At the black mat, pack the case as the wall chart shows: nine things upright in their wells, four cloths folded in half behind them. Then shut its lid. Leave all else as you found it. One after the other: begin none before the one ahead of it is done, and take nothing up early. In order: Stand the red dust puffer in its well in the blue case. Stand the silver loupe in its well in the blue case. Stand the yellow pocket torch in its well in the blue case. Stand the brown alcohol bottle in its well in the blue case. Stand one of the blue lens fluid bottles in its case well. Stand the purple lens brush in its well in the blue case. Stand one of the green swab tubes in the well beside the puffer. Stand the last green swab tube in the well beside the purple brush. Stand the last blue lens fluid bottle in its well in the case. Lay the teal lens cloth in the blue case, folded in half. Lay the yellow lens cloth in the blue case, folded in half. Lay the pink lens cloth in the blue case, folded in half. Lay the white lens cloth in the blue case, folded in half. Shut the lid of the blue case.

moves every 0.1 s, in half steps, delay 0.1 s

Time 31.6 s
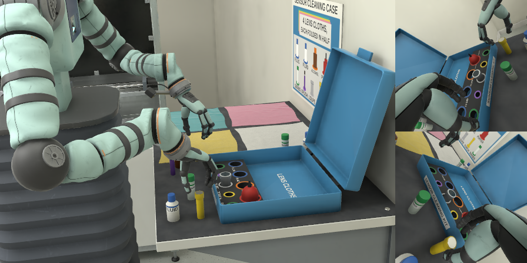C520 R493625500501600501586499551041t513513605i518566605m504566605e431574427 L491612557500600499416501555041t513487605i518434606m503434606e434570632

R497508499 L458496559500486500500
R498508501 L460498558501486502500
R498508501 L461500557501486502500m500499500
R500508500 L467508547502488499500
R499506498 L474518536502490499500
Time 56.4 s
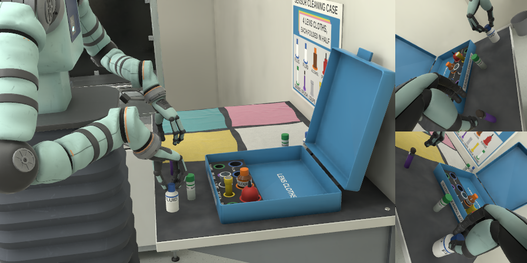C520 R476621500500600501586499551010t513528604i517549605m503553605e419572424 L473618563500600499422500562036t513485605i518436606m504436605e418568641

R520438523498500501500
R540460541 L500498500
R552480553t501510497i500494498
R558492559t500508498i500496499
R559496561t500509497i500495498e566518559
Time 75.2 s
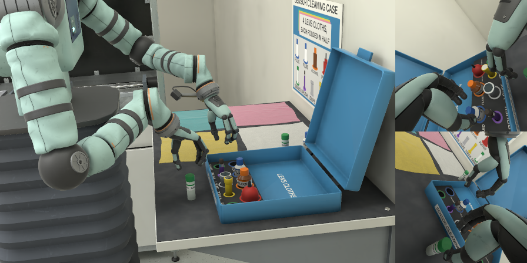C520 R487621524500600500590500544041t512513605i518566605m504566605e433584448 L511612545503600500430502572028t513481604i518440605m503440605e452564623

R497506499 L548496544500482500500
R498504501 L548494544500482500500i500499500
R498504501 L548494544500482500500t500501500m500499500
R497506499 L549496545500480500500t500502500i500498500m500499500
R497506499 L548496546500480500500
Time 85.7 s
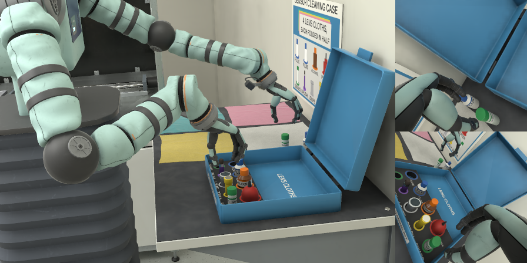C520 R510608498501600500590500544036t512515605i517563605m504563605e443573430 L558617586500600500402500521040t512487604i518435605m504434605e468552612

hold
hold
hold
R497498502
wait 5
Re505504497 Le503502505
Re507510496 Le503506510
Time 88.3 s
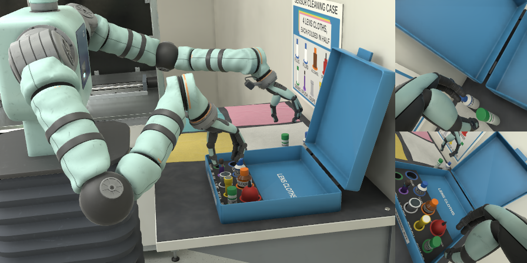C520 R509608498501600500590500544036t512515605i517563605m504563605e455592427 L558616586500600500402500521040t512487604i518435605m504434605e469571625

Re532520495 Le510528513
Re532518495 Le510526513
Re532516495 Le510526510
Re534514494 Le510524510
R497498499e534512494 Le512524512
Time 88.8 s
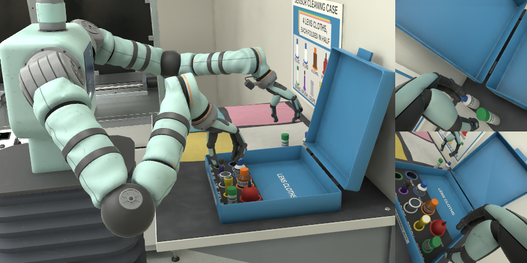C520 R509608498501600500590500544036t512515605i517563605m504563605e464597426 L558616586500600500402500521040t512487604i518435605m504434605e472578629

Re535510493 Le513526511
Re534506494 L498498501e512524509
R498498501e528504496 Le510518506
Re519502496 L498498501e509512504
Re512504497 Le508510502
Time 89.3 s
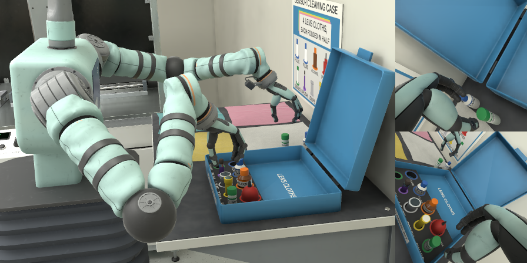C520 R509608498501600499590500544036t512515605i517563605m504563605e473599424 L559616587500600500402500521040t512487604i518435605m504434605e474584632

hold
R498500501e506504499 Le504508500
L497500499
hold
hold
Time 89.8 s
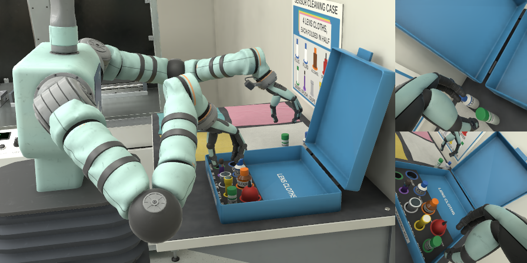C520 R509608498501600500590500544036t512515605i517563605m504563605e476599423 L558616586500600500402500521040t512487604i518435605m504434605e475586633

hold
hold
L498502501
L498508501
L497518502
L497526502
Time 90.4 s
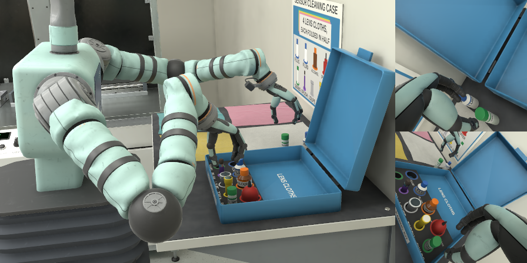C520 R509608498501600500590500544036t512515605i517563605m504563605e476599423 L558618586500600500402500521040t512487604i518435605m504434605e475586633

L496532500
L497534499
L498532501
L497528499
L497520499
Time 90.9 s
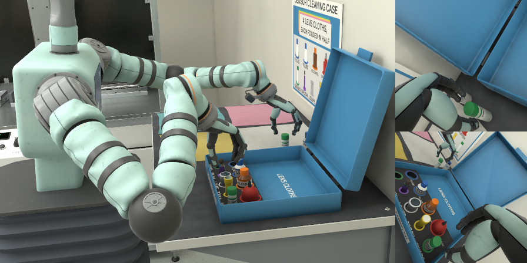C520 R509608498500600500590500544036t512515605i517563605m504563605e476599423 L558627587500600500402500521040t512487604i518435605m504434605e474591632

L498510501
L497504502
hold
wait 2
Lt500495500i499505500m500505500
hold
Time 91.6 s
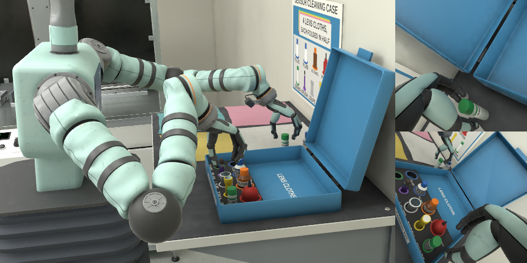C520 R509608498500600500590500544036t512515605i517563605m504563605e476599424 L558630587500600500402500521040t512487604i518435605m504434605e473593632

Lt500495500m500505500
Lt500496500i500504500m500505500
Lt500496500i500504500m500505500
Lt500496500i500504500m500505500
Lt500496500i500504500m500505500
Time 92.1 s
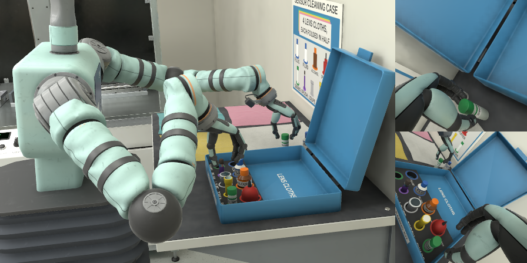C520 R509608498500600500590500544036t512515605i517563605m504563605e476599424 L558630587500600500402500521027t513481604i517441605m504442605e473593632

Lt500496500i500504500m500505500
Lt500496500i500504500m500505500
Lt500496500i500504500m500505500
Lt500499500i500501500m500501500
Lt501494498i500502499m500501499
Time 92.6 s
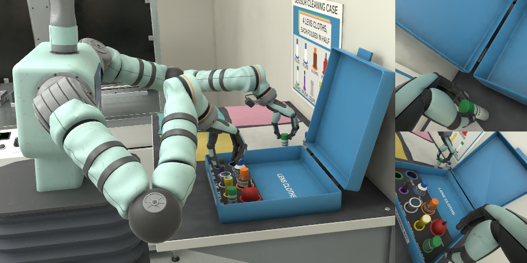C520 R509608498500600500590500544036t512515605i517563605m504563605e476599424 L558630587500600500402500521018t513478605i517446605m504448606e473593632

Lt501490497i500505498m500502498
Lt501490497
Lt500491498i500506499m500504499
L497492499m500504499
L497482499
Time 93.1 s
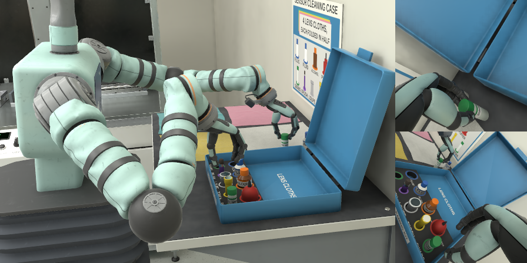C520 R509608498500600500590500544036t512515605i517563605m504563605e476599424 L558630587500600500402500521017t513476604i518446605m504448605e473593632

L498468501
L498450501
L494436497
L487428494
L470438485
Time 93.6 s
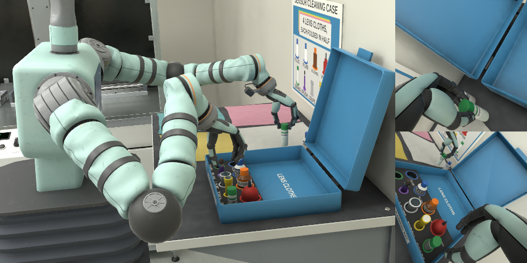C520 R509608498500600500590500544036t512515605i517563605m504563605e476599424 L558620586500600500402500521016t513476604i518446606m504448605e474588633

L446466471498502501500
L432486463498504501500
L427496459
L426500460501502502500
L426498460501504502500
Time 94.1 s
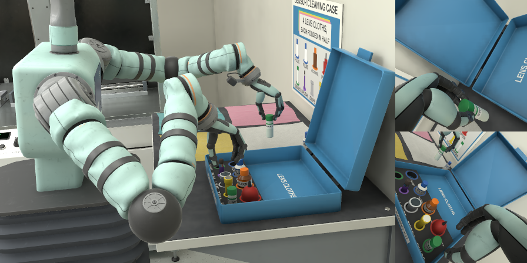C520 R509608498500600500590500544036t512515605i517563605m504563605e476599424 L544611579501600499403501522016t513476604i518446606m503448605e472585638

L427498459
L427500459499504503500
L426500460
L426498460
L427498459499504503500
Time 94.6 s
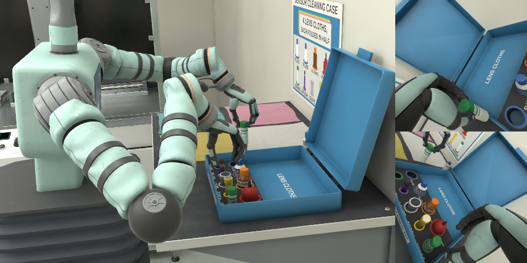C520 R509608498500600500590500544036t512515605i517563605m504563605e476599424 L524611568500600500403500525016t513476604i518446606m503448605e470585640

L426500457
L438512465500502500500
L459532477500502500500
L477538488
L489528497
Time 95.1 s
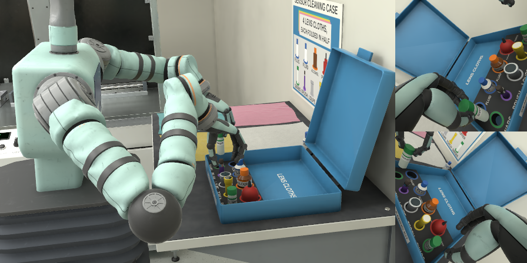C520 R509608498500600500590500544036t512515605i517563605m504563605e476599424 L508615558501600500404501527016t513476604i518446606m503448605e472587637

L496516500
Lt501491498i499506498
hold
L497498499
hold
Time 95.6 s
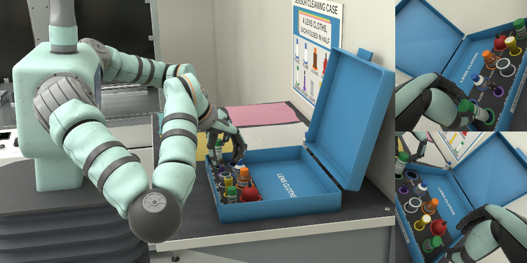C520 R509608498500600500590500544036t512515605i517563605m504563605e476599424 L507620558500600500404500527016t513476604i517446605m503448605e471590637

hold
L498500501
L498506501497500499500
L498510501
L498512501497500499500e488520500
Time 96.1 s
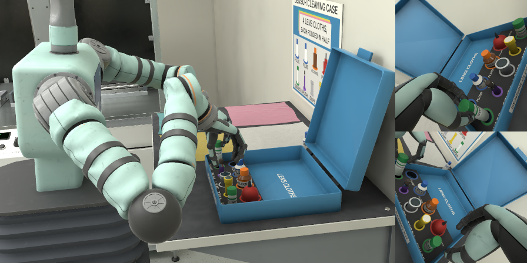C520 R509608498500600500590500544036t512515605i517563605m504563605e476599424 L507621558500600499404500527016t513476604i517446605m503448605e470591637

L498514501
L498514501
L497512499
L497512499
L498514501
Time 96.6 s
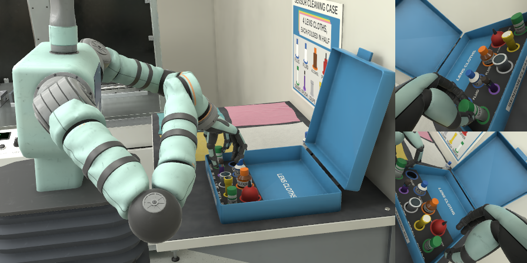C520 R509608498500600500590500544036t512515605i517563605m504563605e476599424 L507625558500600498404501527016t513476604i517446605m503448605e467595637

L497512502
L497506502
L498502501
hold
hold
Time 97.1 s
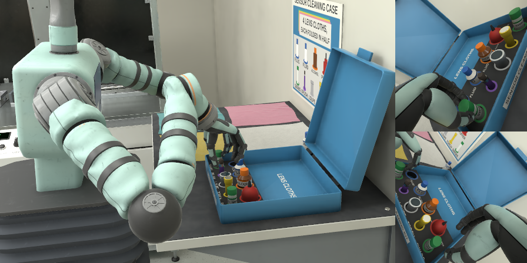C520 R509608498500600500590500544036t512515605i517563605m504563605e476599424 L507628558500600498404501528016t513476604i517446605m503448605e466597637

hold
Lt500495499i500503499m500502499
Lt500501500i500501500m500501500
Li500499500m500499500
Lt500501500i500498500m500498500
Lt500502500i500497500m500497500
Lt500503500i500497500m500497500
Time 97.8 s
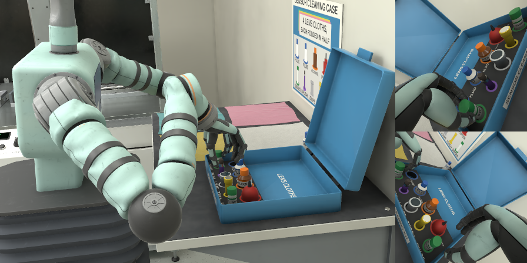C520 R509608498500600500590500544036t512515605i517563605m504563605e476599424 L507628558500600498404501527020t513478605i517445605m503447606e466597637

Lt500508500i500492500m500490500
Lt500506500
hold
hold
hold
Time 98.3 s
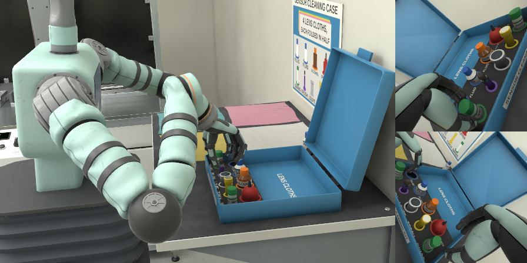C520 R509608498500600500590500544036t512515605i517563605m504563605e476599424 L507628558500600498404501527036t512485605i517436605m503437606e466597637

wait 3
L497488499
L497478499
L498462501
L502448503
L519448510500498500500
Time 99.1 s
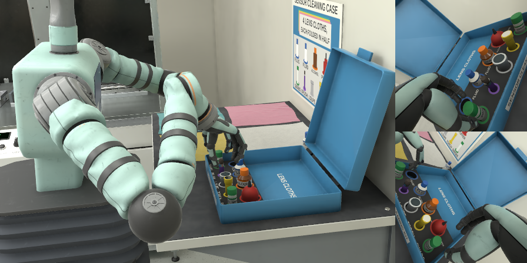C520 R509608498500600500590500544036t512515605i517563605m504563605e476599424 L507624558500600498404501527036t512485605i517436605m503436606e468595637

L541456518500496500500
L555474526501494497500
L562488531501492497500
L565494532501494497500
L566496531501494497500
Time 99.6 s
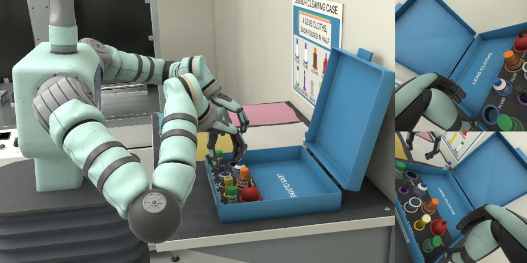C520 R509608498500600500590500544036t512515605i517563605m504563605e476599424 L519615563501600498403501523036t512485605i517436605m503436606e471588638

L566496531501492497500
L566496531501492497500
L566496531501492497500
L565496532501492497500
L565496532500494496500
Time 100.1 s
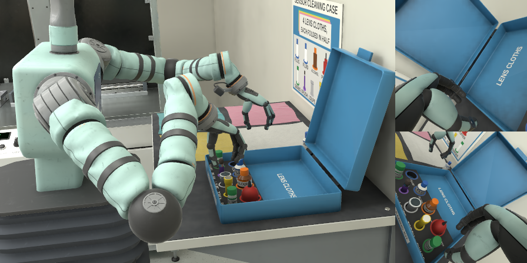C520 R509608498500600500590500544036t512515605i517563605m504563605e476599424 L538615571502600499401502517036t512485605i517436605m503436606e473586636

L566496531500494496500
L566496531501492497500
L566496531501492497500
L566498531501492497500
L565498532502492496500
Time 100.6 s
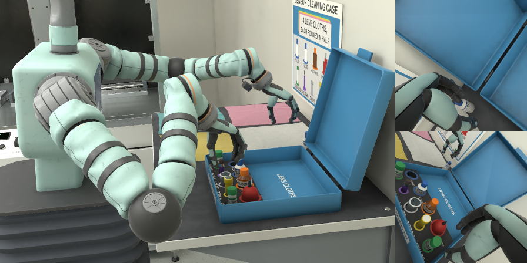C520 R509608498500600499590500544036t512515605i517563605m504563605e476599424 L557614580503600499401503510036t512485605i517436605m503436606e477584631

L565498532501492495500
L563502528500494496500
L545520522501496497500
L526536513
L510532506501498497500
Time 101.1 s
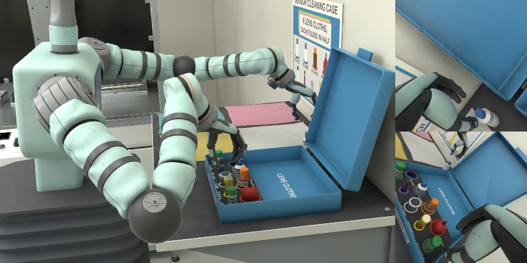C520 R509608498500600499590500544036t512515605i517563605m504563605e476599424 L574616588504600499400504504036t512485605i517436605m503436606e483582622

L501520502
L497508502
L496502500
hold
hold
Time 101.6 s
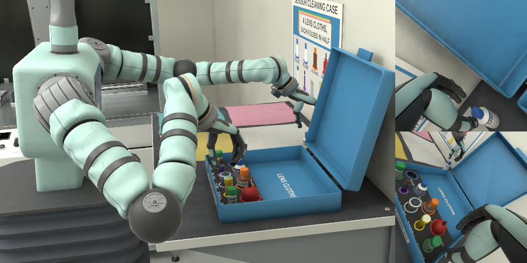C520 R509608498500600500590500544036t512515605i517563605m504563605e476599423 L576622588505600499400505503036t512485605i517436605m503436606e483584621

L498500501501500502500
L498504501502500503500
L498512501501500506500
L497520499500500507500
L496522500500500504500
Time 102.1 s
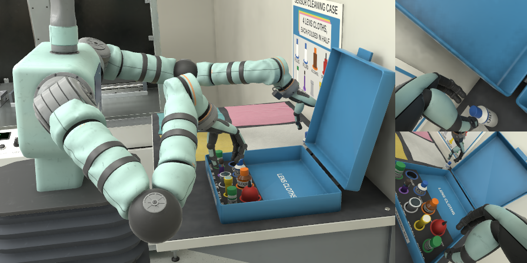C520 R509608498500600500590500544036t512515605i517563605m504563605e476599424 L576624589502600500400502503036t512485605i517436605m503436606e484584619

L497520502
L498514501
L498508501
hold
L496498500
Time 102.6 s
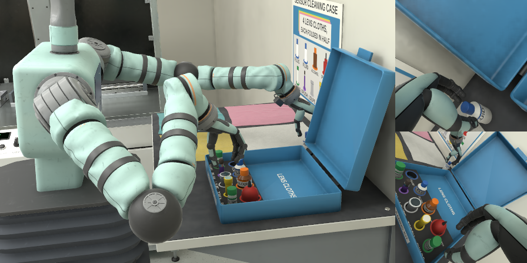C520 R509608498500600500590500544036t512515605i517563605m504563605e476599423 L576629589500600500400500503036t512485605i517436605m503436606e484586617

hold
hold
Lt500496500i500503500m500503500
Lt500494500i500505500m500506500
Li500505500
Lt500495500i500505500m500506500
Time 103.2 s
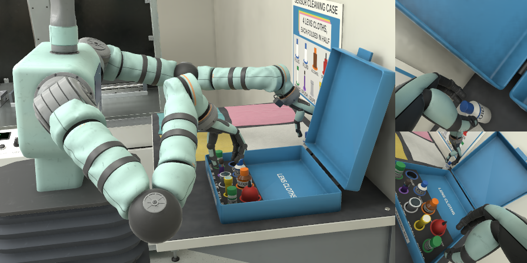C520 R509608498500600500590500544036t512515605i517563605m504563605e476599423 L576630589500600500400500503031t512483605i517438605m503439606e484586618

Lt500495500i500505500m500506500
Li500505500m500506500
Lt500496500i500505500m500506500
Lt500496500i500506500m500506500
Lt500495500i500506500m500506500
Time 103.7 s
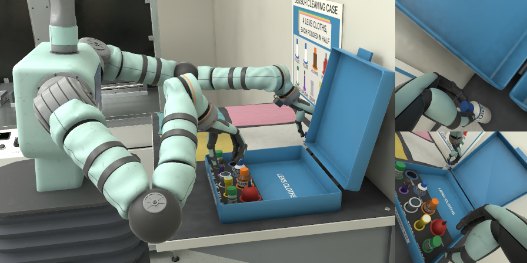C520 R509608498500600500590500544036t512515605i517563605m504563605e476599423 L576630589500600500400500503016t513476605i517446605m503448606e484586618

Lt500500499i500504500m500506500
Lt500497499i500502499m500501499
Lt501492497i500504498m500501498
Lt501487497i500505498m500501498
hold
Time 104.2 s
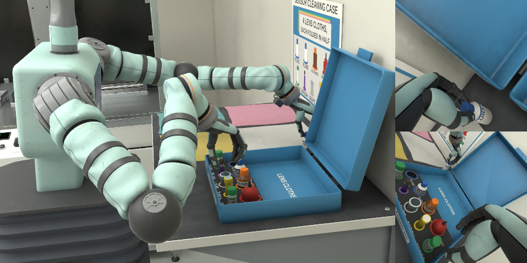C520 R509608498500600500590500544036t512515605i517563605m504563605e476599424 L576630589500600500400500503012t513475604i518449605m503452606e484586618

Lt501490498i500506498m501503499
Li499507498
Lt501491497
Lt501490497m500504498
hold
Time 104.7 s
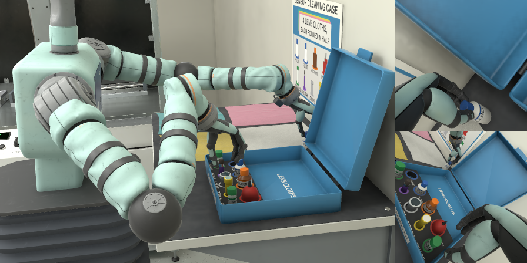C520 R509608498500600500590500544036t512515605i517563605m504563605e476599424 L576630589500600500400500503011t513474605i518449606m504451605e484586618

L498494501i500508497
L498486501
L497476499t501489497
L496458500
L496438500
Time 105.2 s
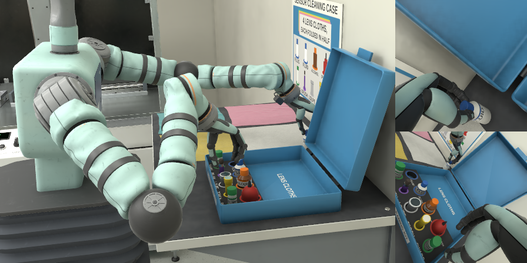C520 R509608498500600500590500544036t512515605i517563605m504563605e476599423 L576627589500600500400500503010t513473604i518449605m503452605e484585618

L486426496500502500500
L472428488500506500500
L450454478500512500500
L430480467498518501500
L421494463499522503500
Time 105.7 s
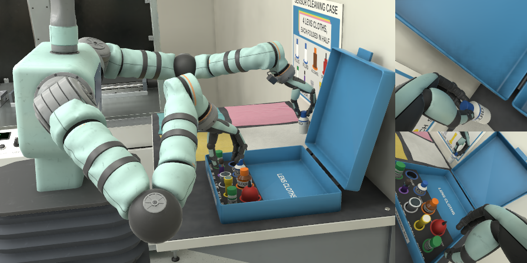C520 R509608498500600500590500544036t512515605i517563605m504563605e476599423 L570612586501600501400501508010t512473604i518449605m503452605e483581624

L420498461499522503500
L419498459499520503500
L419498459499520503500
L420500461499522503500
L418500462499522503500
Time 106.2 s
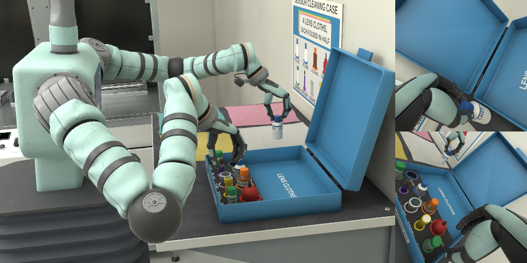C520 R509608498500600500590500544036t512515605i517563605m504563605e476599424 L549611575501600501404501527010t512473604i518449605m503452605e476585633

L419498459498522501500
L419498459499522503500
L419500459499520503500
L423504464499520503500
L443522473499516503500
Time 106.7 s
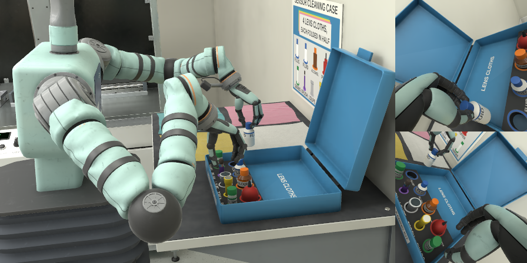C520 R509608498500600500590500544036t512515605i517563605m504563605e476599424 L527611564501600500411501546010t512473604i518449605m503452605e471586638

L465540483499508503500
L482538492498504501500
L494524497498502501500
L497512499t502489497m500503500
hold
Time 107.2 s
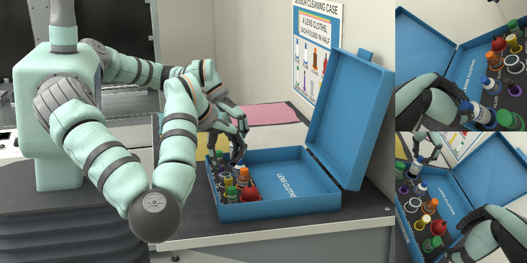C520 R509608498500600500590500544036t512515605i517563605m504563605e476599424 L519619560500600500415500553010t512473604i518449605m503452605e468592638

hold
hold
L497498502
L497502502501500497500
L498506504
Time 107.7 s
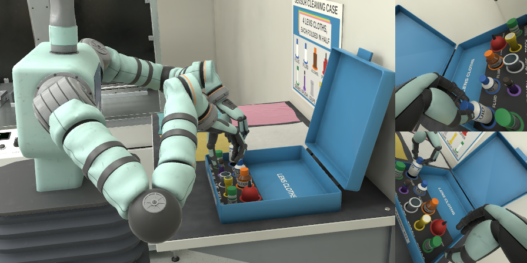C520 R509608498500600500590500544036t512515605i517563605m504563605e476599424 L518620560500600500415500553010t513473604i518449605m503452606e468593638

L498510504501500497500
L498512501
L497514499499500498500
L498514501
L498512501
